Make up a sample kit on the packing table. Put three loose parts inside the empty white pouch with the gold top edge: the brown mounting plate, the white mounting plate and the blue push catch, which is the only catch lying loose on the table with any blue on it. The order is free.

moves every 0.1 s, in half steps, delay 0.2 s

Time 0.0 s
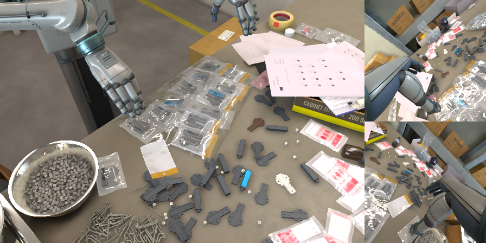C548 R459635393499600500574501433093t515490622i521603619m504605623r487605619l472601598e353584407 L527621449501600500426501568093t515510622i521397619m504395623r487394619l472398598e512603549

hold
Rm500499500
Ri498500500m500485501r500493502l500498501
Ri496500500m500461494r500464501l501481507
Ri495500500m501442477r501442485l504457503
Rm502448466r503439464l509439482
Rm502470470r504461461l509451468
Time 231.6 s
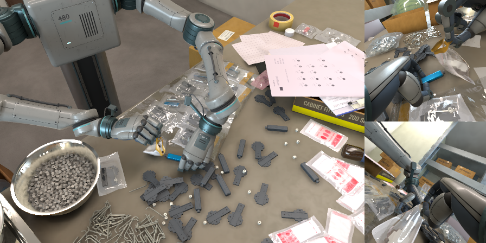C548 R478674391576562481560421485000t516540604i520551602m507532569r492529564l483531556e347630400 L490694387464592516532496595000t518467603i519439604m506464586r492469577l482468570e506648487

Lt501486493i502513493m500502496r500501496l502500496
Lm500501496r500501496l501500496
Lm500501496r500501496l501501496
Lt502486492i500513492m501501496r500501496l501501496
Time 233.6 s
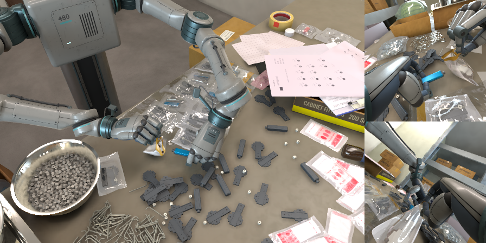C548 R478674391576562481560421485000t516540604i520551602m507532569r492529564l483531556e347630400 L497685384464592516532496595000t518465604i519440604m507467571r492472565l483469557e505644483

R509506500501500506500 L507498497498500496500
R518514501503500512500 L519498493497500493500
R523518498505500515500 L528498489498500490500
R525522497505502520500 L532498488497500488500
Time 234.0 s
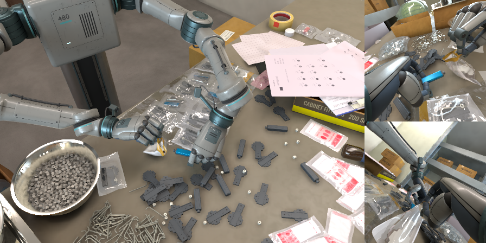C548 R479675391574564482562423484000t516540604i520551602m507532569r492529564l483531556e348629400 L498685384466593515532496595000t518465604i519440604m507467571r492472565l483469557e505643482

R525522497504502518500i501494496m500500501 L533496485496500486500
R523524496503504516500 L534496487495500485500
R520524491505504515500 L528498489496500486500
R519524489504504514500 L523498492496500486500
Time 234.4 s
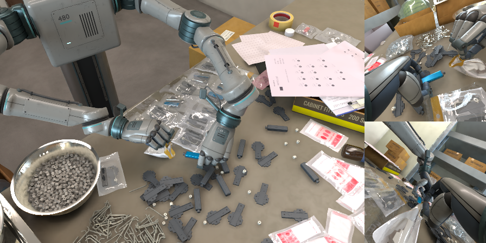C548 R484680390565574483571433481000t516540604i521551602m507532570r492529564l483531556e357624400 L505684381474596513532496595000t518465604i519440604m507467571r492472565l483469557e503641479

R513522490502506510500 L511498495498500490500
R508520490 L504500498498500495500
hold
R501504497
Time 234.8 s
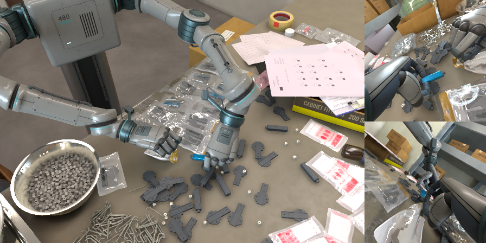C548 R487686388558580483576440477000t516540604i521550602m507532570r492529564l483531556e365620401 L510684379482598510531496595000t518465604i519440604m507467571r492472565l483469557e502639478

hold
hold
L500500500
hold
